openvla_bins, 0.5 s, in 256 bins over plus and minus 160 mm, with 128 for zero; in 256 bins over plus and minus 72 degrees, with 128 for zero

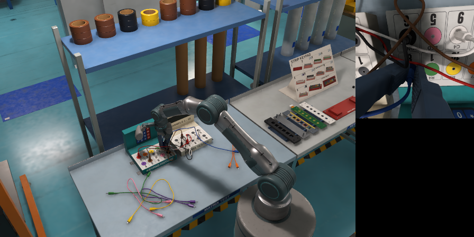R -90 149 1867, 1 72 69, -98 16 -15, 11. Base. Camera 1347, -3 -78 -63

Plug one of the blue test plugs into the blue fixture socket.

129 141 137 128 128 128 0 128 128 128
